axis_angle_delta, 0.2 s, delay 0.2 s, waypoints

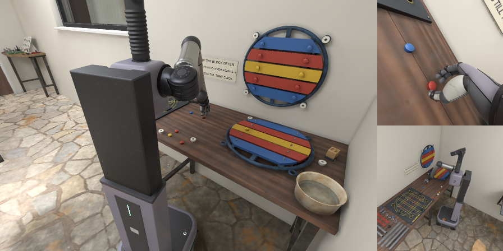R 533 -83 25, 0 0 -100, 100 -1 0, 30, tips 13 18 104, 20 61 105, 5 61 105, -8 34 55. Base. Camera -509 -429 594, 79 35 -51, 40 -92 0

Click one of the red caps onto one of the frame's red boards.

position: 0.1 -0.1 -1.3; rotation: 0.93 -0.37 0.08 0.2; gripper: 1.6; thumb: 0.0 0.6 0.0; index: 0.0 -0.8 0.0; middle: 0.0 -0.8 0.0; ring: 0.0 0.0 0.0
base: 0.0 0.0 0.0
